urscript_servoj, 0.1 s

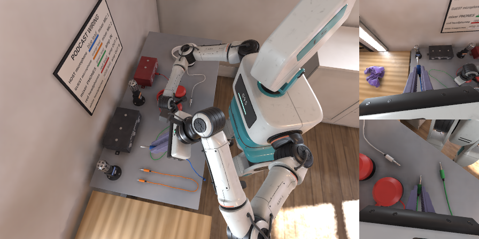R joints 66 32 -85 95 -96 96 -127, 367 -147 816, -33 -6 -94, -17 99 0, 12. L joints 107 39 -64 108 -96 102 55, 502 146 1237, 57 -11 -81, -20 -98 0, 13. Torso joints 383. Base. Camera 445 365 1854, -5 -45 -89, -99 15 -1
servoj([1.1502, 0.5635, -1.4806, 1.6609, -1.6669, 1.6694, -2.2138]) # right
rq_move(230) # right
servoj([1.8709, 0.6872, -1.1121, 1.8804, -1.6817, 1.7777, 0.9574]) # left
rq_move(230) # left
set_torso([0.383])
set_base([0.000, 0.000, 0.0000])

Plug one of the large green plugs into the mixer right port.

servoj([1.1840, 0.5693, -1.4640, 1.6930, -1.6421, 1.7075, -2.1666]) # right
rq_move(255) # right
rq_move(255) # left
set_base([0.000, 0.000, 0.0001])
